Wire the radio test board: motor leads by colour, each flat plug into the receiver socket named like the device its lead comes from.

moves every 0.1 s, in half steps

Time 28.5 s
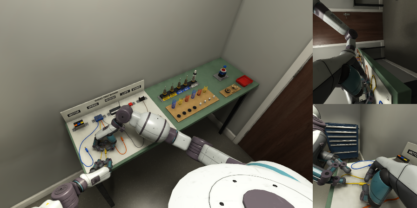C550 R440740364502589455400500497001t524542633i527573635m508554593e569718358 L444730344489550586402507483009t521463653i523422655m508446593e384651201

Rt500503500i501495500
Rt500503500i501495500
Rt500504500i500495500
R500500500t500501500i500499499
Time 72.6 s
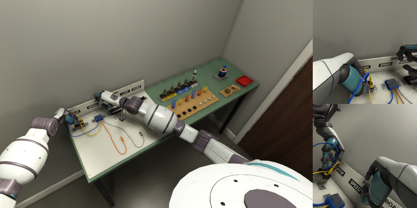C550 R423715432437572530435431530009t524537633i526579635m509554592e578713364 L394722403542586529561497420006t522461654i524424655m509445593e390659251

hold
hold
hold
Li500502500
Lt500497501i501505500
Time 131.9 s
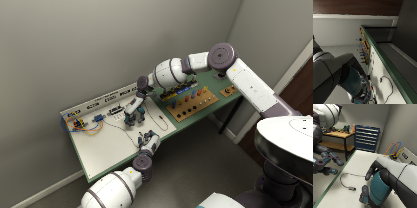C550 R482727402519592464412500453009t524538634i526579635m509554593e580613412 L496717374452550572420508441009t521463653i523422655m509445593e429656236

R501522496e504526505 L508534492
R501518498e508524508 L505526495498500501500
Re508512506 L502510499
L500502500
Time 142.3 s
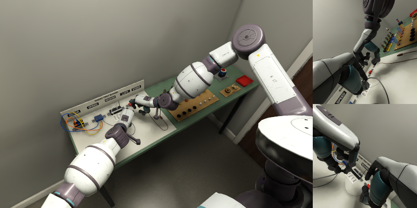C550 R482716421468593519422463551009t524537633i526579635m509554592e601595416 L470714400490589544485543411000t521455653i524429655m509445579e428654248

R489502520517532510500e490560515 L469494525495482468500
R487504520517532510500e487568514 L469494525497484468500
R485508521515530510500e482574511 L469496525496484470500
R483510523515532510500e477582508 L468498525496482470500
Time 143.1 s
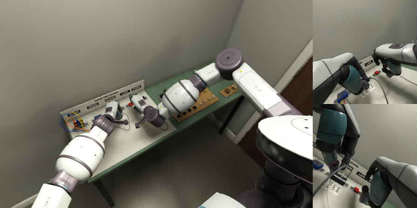C550 R476718432473580553459441569009t524537633i526579635m509554592e592627419 L458713411523589539528533410000t521455653i524429655m509445579e428652256

R471524522516530512500e449586479 L470508527495484468500
R470522519513528511500e452578476 L471506529495482468500
R471518516512522507500e463576477 L471506529496482470500e503496526
R482514509507512504500e481560484 L471512529496482470500
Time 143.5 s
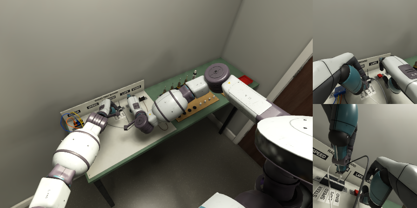C550 R470722437480574565477432570009t524537633i526579635m509554592e583644414 L452714418539583540545520413000t521455653i524429655m509445579e428652261

R493506504505506503500e496536493 L472510533496482470500
Re501518498 L473514532495482468500
R500502500 L476520533495484468500
L475524536495486472500
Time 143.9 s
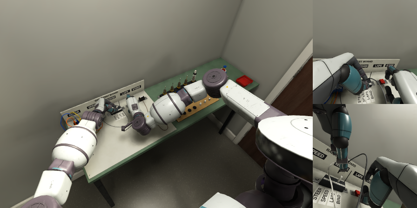C550 R469723438481572567480431569009t524537633i526579635m509554592e583649413 L447717425553573543559504419000t521455653i524429655m509445579e429653268

L476528535496488478500
L482526532499492488500
L488522526
L494512516
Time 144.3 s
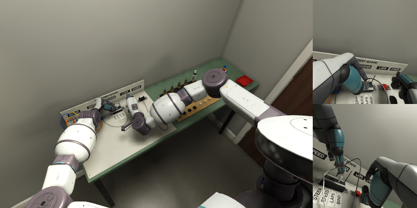C550 R469723438481572567480430569009t524537633i526579635m509554592e583649413 L444722432558568544563496423000t521455653i524429655m509445579e432658276

L498506507
hold
hold
hold
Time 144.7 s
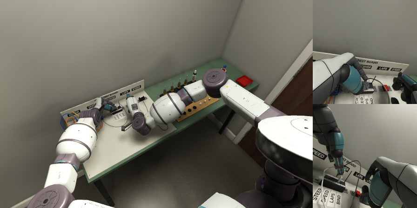C550 R469723438480572567480430569009t524537633i526579635m509554592e583649413 L443723433558569544564497423000t521455653i524429655m509445579e432658277

R510498520500486500500
R519496540500472500500
R526494549501468502500e573464534
R522496542499466502500e568464529
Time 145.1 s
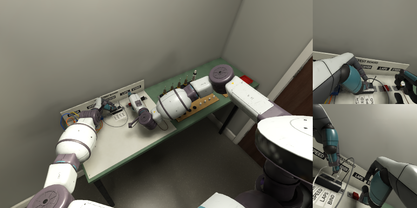C550 R472722444470571563469430564009t524537633i526579635m509554592e593645418 L443723433558569544564497423000t521455653i524429655m509445579e432658276

R519496538498466501500
R518498536500466500500
R519494538500468500500
R519496540498468501500e573494517
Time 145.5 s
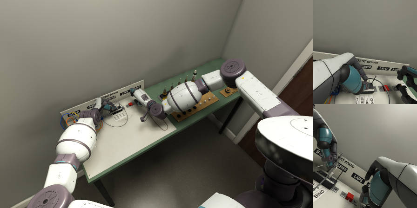C550 R475721452456572555454430555009t524537633i526579635m509554592e607639423 L443723433558569545564497423000t521455653i524429655m509445579e432658276

R519496540498466501500e581510515
R522496542498466501500e573510511
R520496542499468502500e564504507
R517496539499472502500e551506505
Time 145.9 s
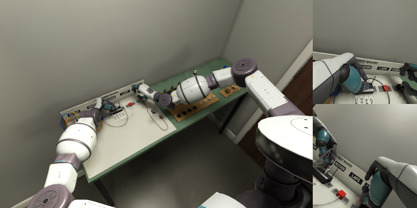C550 R478720460445572542443430543009t524537633i526579635m509554592e622640425 L444723433557569545564497423000t521455653i524429655m509445579e432658276

R513502525500482500500
R506498515500492500500
hold
hold
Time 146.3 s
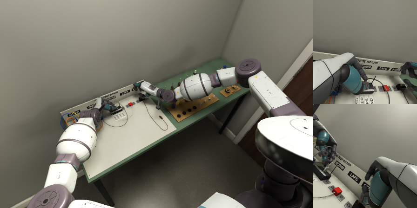C550 R480721463442572537439431539009t524537633i526579635m509554592e626641425 L443723433558569544564497423000t521455653i524429655m509445579e432659276

hold
hold
L499508502494500500500
L497514503487500499500
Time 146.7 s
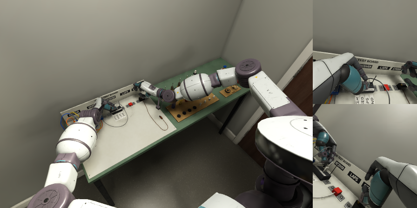C550 R480720463442572537439431539009t524537633i526579635m509554592e626641425 L443724433558570542564494423000t521455653i524429655m509445579e432658277

L497514503
L499512502
L500510500e501496504
L500508500
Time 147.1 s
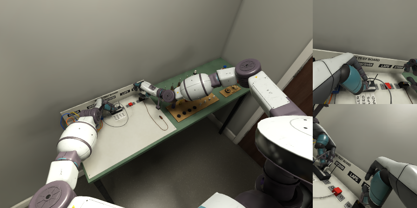C550 R480720463442572537439431539009t524537633i526579635m509554592e626641425 L443727433558571541564492423000t521455653i524429655m509445579e433658279

L500508500
L500512500
hold
R500500500
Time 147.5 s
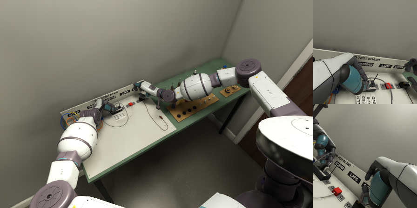C550 R480720463442572537439431539009t524537633i526579635m509554592e626641425 L443727433558571541564493423000t522455653i524430655m509445579e433659280

L499508498
hold
Lt501483494i503518493
Lt503471488i506529487m500500501
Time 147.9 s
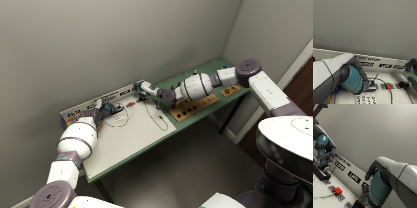C550 R480720463442572537439431539009t524537633i526579635m509554592e626641425 L443727433558571541564493423000t522455653i524430655m509445579e433659279

Lt504463483i507537481
L499512498t504462482
L499518498i508537480m500499500
L499522498i507538480
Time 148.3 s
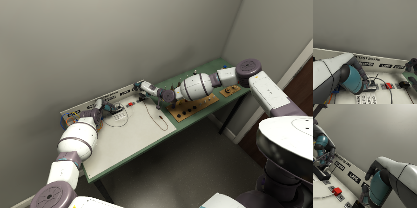C550 R480720463441572538439430539009t524537633i526579635m509554592e626641425 L443728433558571541564493423000t522454652i525430655m509444579e433659279

L499526498m500500499
L499528498
L499530498
L501530498
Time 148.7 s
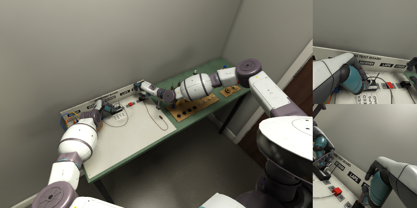C550 R480720463441572538439430539009t524537633i526579635m509554592e626641425 L442729433558570542564493423000t522454652i525430655m509444579e433660280

L501534498
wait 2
L501532498
hold
Lt504465484i506536482
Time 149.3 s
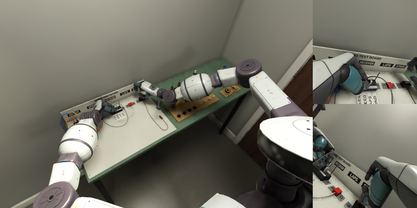C550 R480720463441572538439430538009t524537633i526579635m509554592e626641425 L442730433558570542564493423000t522454652i525430655m509444579e434661280

L501532498t503469487i505531485
Lt502473489i504528487
L502522499t502475490i504526489
L504508499t501476491i503524490
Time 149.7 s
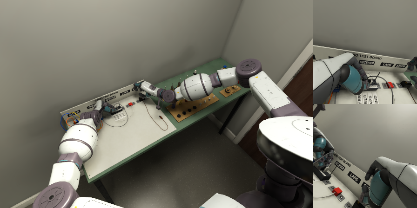C550 R480720463441572538439430539009t524537633i526579635m509554592e626641425 L442730433558570542564493423000t522454653i524430655m509445579e434661280

L504500499t501478492i503523491
L504496499i504523491
L504492499t502479493i503522491
L504490499t502480493i502522491
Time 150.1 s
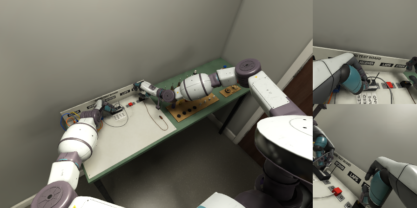C550 R480720463442572537439431539009t524537633i526579635m509554592e626641425 L443729433558571541564492423000t520454653i524429655m509445579e433660279

L502492499
hold
L502492499
hold
Lt504481494i503521492
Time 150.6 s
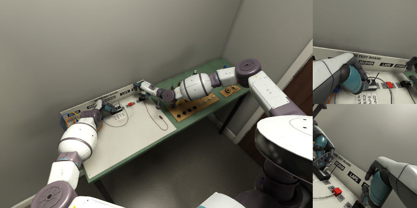C550 R480720463442572537439431539009t524537633i526579635m509554592e626641425 L443729433558571541564492423000t519454653i525429655m509445579e433660279

L501496498t503487496i501514495m500500503
L501500498t502499499i499502498m500500507
Lt502507500i498493499m500501513
Lt502508500i498492499
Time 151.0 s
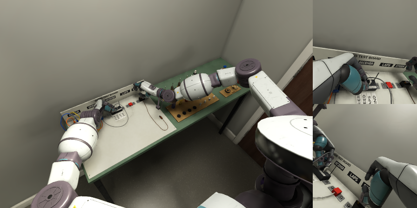C550 R480720463442572537439431539009t524537633i526579635m509554592e626641425 L443729433558571541564492423000t520456653i524427655m509445586e433660279

L499502498t502508500i498492500
L498504499t501504501i499496501m500500503
L493496496
L487486489t500499500i500501500e493486489
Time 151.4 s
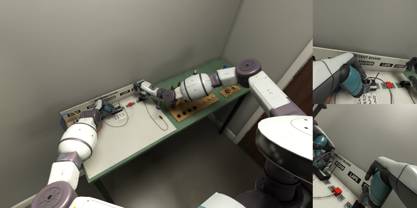C550 R480720463442572537439431539009t524537633i526579635m509554592e626641425 L442729433558571541564492423010t522463653i523420655m509446593e433660279

L479474483t500499500
L473466478
L472464481
L477472483
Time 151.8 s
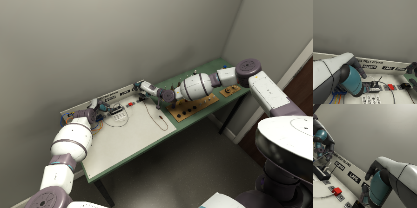C550 R480720463441572537439431539009t524537633i526579635m509554592e626641425 L437722429558571541564492423009t522463653i523421655m509446593e431657274

L487484491
L495492495
L498498499
hold
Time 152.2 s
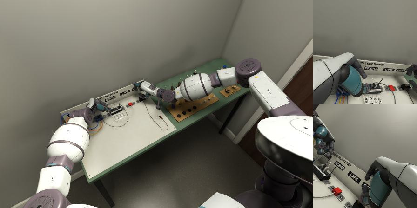C550 R480720463442572537439431539009t524537633i526579635m509554592e626641425 L435719428558571541564492423009t522463653i523421655m509446593e431656273

hold
hold
R508492492497492497500 L507490496501506512500
R519482485495486491500 L514480490505514526500
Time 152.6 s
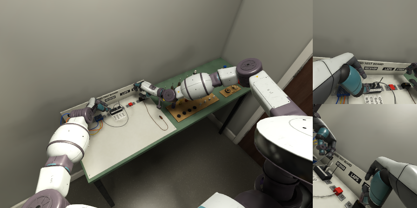C550 R481719462442574535437432537009t524537633i526579635m509554592e627640426 L436718427555574540561497421009t522463653i523421655m509446593e430655272

R526476481492482488500 L520474488506518531500
R525482477492482488500 L524476489505520532500
R523484479492482488500e525462501 L528480490505518532500e494474487
R520488482490480486500e523464500 L530484490505518532500e494476487
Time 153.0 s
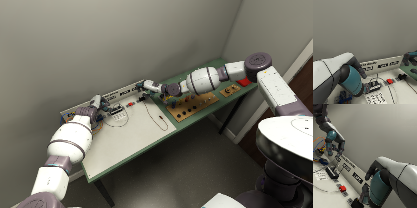C550 R486716457445580523426440531009t524537633i526579635m509554592e634632426 L441714424540584536549514414009t522463653i523421655m509446593e429650269

R521488484490480486500e523472500 L535482491506518531500e495482489
R522490484492480486500 L541486489506518529500
R520490482492480488500 L542484488504520530500
R519490485492480488500 L542484488505520532500
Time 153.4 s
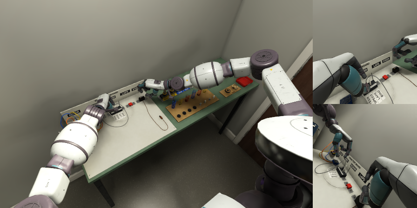C550 R491714453451586511417450523009t524537633i526579635m509554592e639628426 L448710422524590536531528409008t522463653i523421655m509446593e428648267

R521496484492482486500 L547488489505518532500
R519494485490482486500 L551490488504518530500
R517496485491480488500 L553490488506518529500
R519498487492480488500 L555494487506518531500
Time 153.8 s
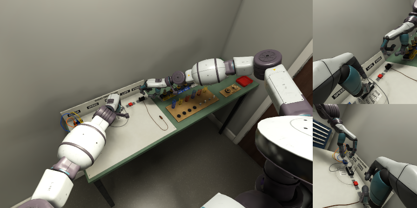C550 R495713449459591499410459513009t524537633i526579635m509554592e642628426 L458709419507592538511537408008t522463653i523421655m509446593e428649265

R519500487492480488500 L557494489505518532500
R515498488492482488500 L557492489504518530500
R517504487492482486500 L559496488504520530500
R515500486492480486500 L560498486506520531500e502500506
